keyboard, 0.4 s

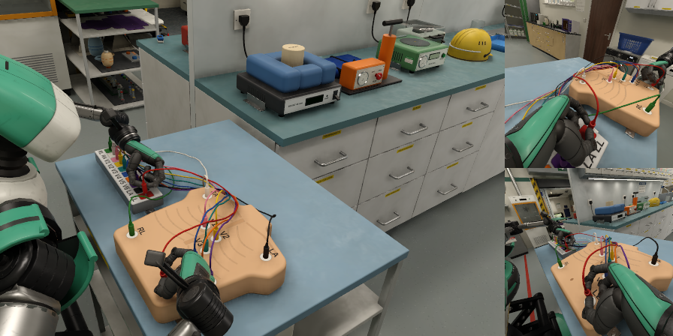R -140 605 551, -65 69 32, 36 -9 93, 0, tips 16 36 106, 25 55 107, 7 45 62, -10 43 56, -22 42 51. L -245 628 868, 0 68 -73, -100 1 0, 1, tips 17 -36 107, 18 -57 108, 7 -46 62, -10 -44 56, -22 -42 51. Base. Camera 1523, 3 53 84, 100 -5 0

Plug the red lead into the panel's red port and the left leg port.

R> thumb 1 0 0 index 0 -2 -1 L> x1
